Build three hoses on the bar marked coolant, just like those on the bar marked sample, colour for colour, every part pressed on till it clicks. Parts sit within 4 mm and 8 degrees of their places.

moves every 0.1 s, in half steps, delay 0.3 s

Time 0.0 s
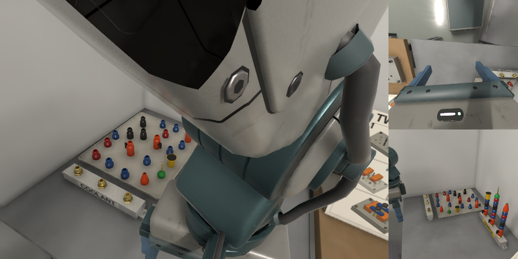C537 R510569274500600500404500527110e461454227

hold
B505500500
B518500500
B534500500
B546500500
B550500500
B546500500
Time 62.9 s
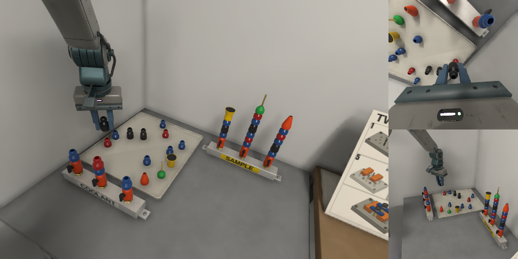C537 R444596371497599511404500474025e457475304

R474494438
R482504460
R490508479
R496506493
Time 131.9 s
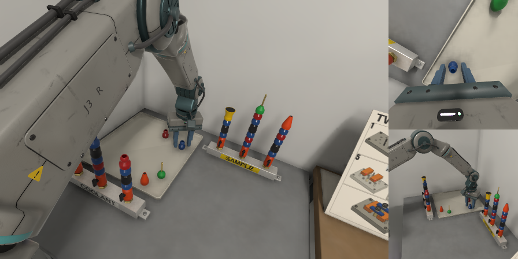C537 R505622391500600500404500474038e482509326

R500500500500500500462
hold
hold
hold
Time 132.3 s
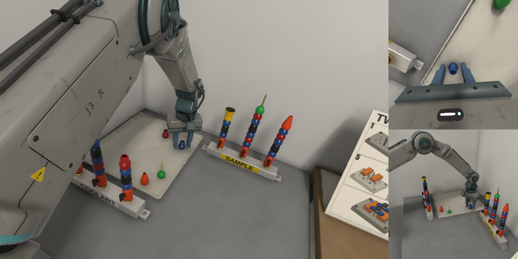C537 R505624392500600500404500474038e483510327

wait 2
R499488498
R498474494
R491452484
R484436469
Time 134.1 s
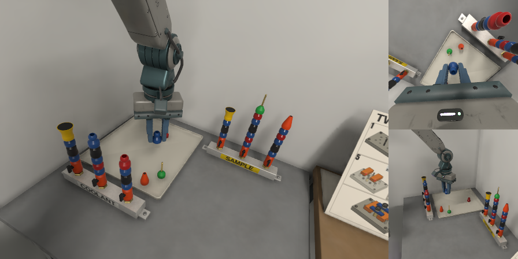C537 R485587354500600501404500473025e469469294

R463462432
R470476444
R480492462
R487502479
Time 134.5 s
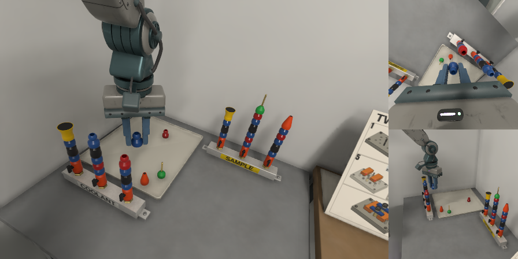C537 R476576337500600501404501473025e464459275

R495504491
hold
hold
hold
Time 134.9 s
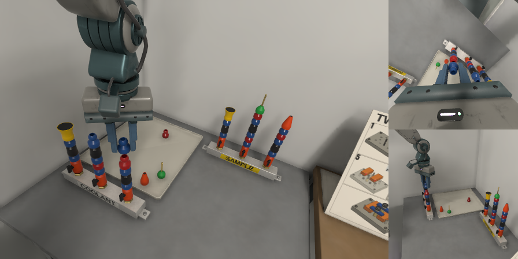C537 R472575330500600500404500473025e461456266

R500510503
R500520503
R500524503
R500520500
R500518500
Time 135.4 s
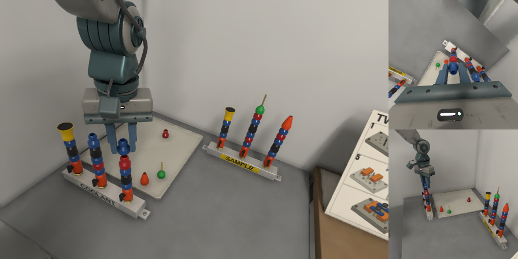C537 R472575330500600500404500473025e462456267

R500516500
R500514500
R500512500
hold
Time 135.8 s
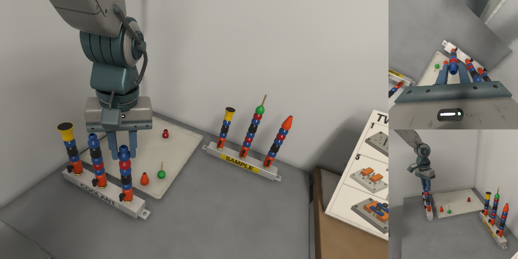C537 R472580330500600500404500473025e462457271

hold
hold
R501506502500502500515
R501502502500502500514
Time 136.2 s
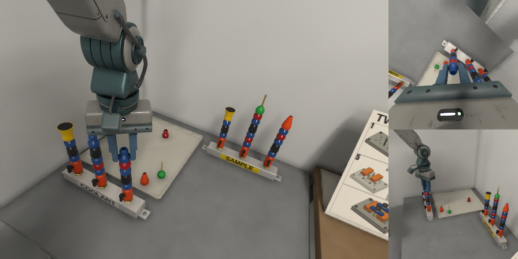C537 R472581330500600500404500473025e462458272

hold
R500496500
R499486498
R500472500
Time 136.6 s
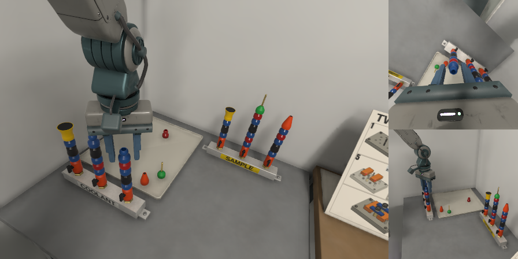C537 R472582330500600500403500474039e462458272

R501454504
R503444513
R508462538
R514490562
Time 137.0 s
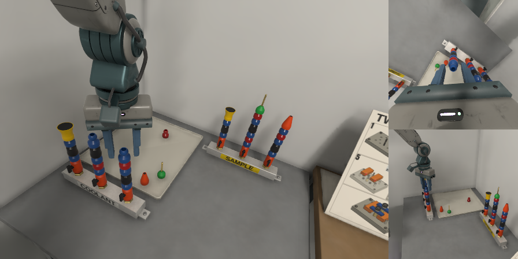C537 R472577330500600500403500474039e462457269

R519520584
R521538592e508536596
R521550592
R521556592
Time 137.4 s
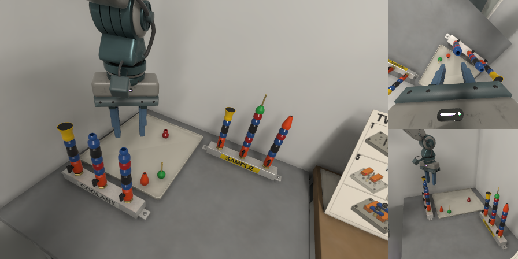C537 R474571340500600500403500474039e462457270

R521558592
R521558592
R521558592
R521558592
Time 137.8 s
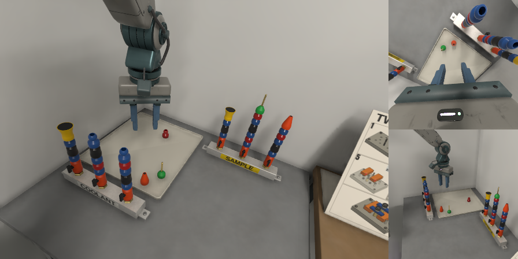C537 R478581358500600500403500474039e465466291

R521558592
R520558591
R520560588
R520560585
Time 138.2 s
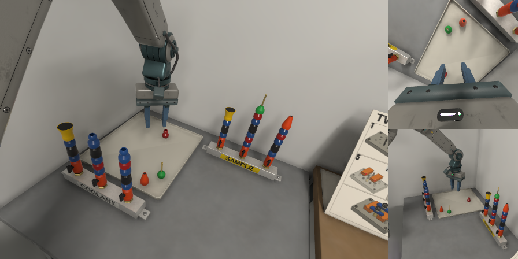C537 R483594380500600499403499474039e468481309

R517558572
R511550556
R506538534502498499500
R504526517
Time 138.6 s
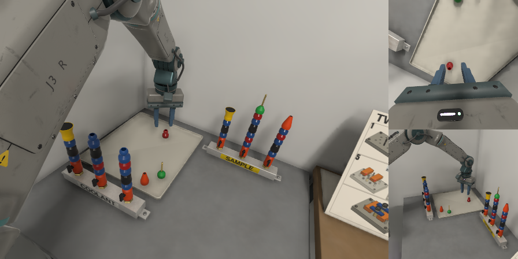C537 R487607399499600499403499474039e472500324

R502512506
hold
R500500500
hold
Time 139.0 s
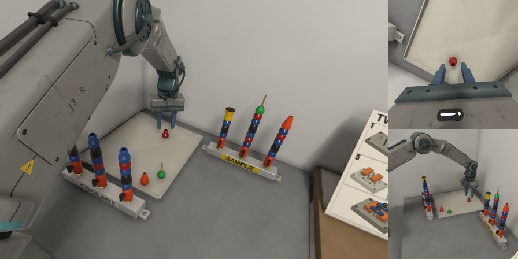C537 R488614405500600500404500473039e473512330

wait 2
R499508498
R500518497
R502532499
R500538500
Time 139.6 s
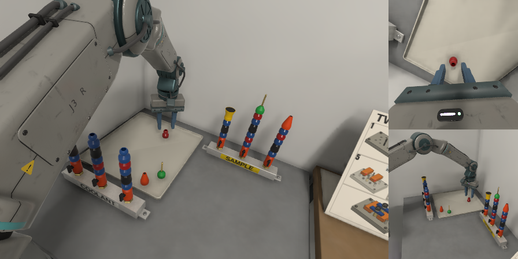C537 R488615405500600500404500473039e473513330

R500534500
R500522500
R500508500
hold
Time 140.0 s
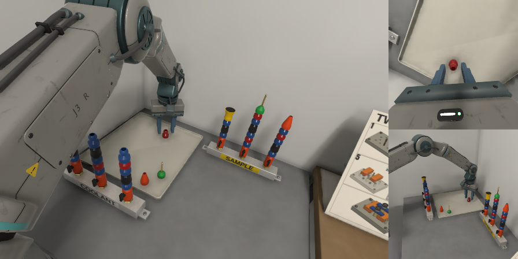C537 R488620405500600500404500473039e473516331

R500500500500500500462
hold
hold
hold
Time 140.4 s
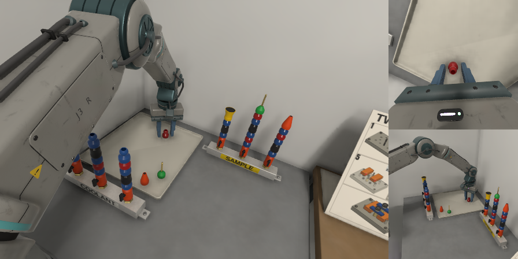C537 R488624405500600500404500474039e474518332

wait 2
R500486500
R500470497
R494444487
R485422473
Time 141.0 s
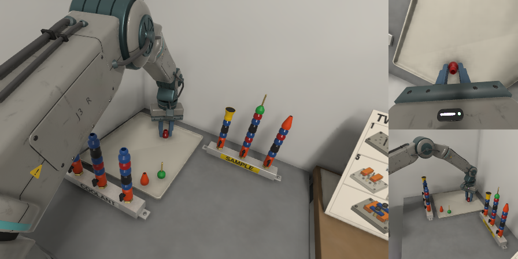C537 R488624405500600500404500474024e474518332

R474414454
R465420435
R461428423
R458434417e468410435
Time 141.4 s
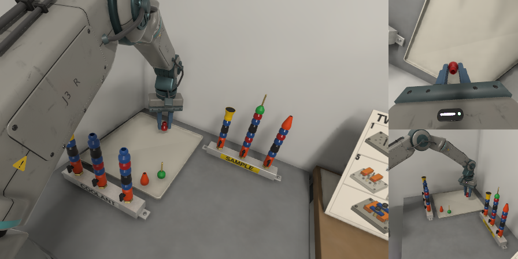C537 R486610401500600501404500473024e472508328

R454440416498502501500e468416432
R453442414e470422428
R454442413
R454442413
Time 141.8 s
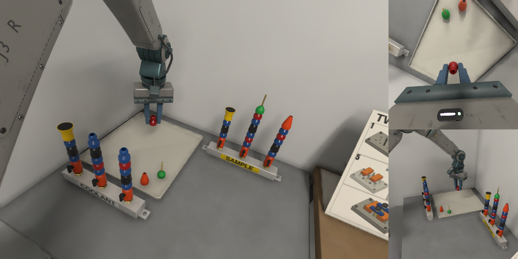C537 R477595385500600501404500473024e467487316

R453444414
R453444414
R453446411
R454448413
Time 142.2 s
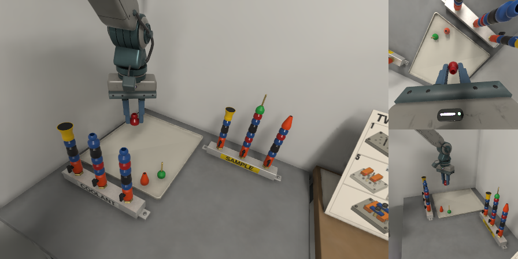C537 R467583366500600501403500474024e461471299

R458458423
R464470436498500501500
R475488456
R486502475
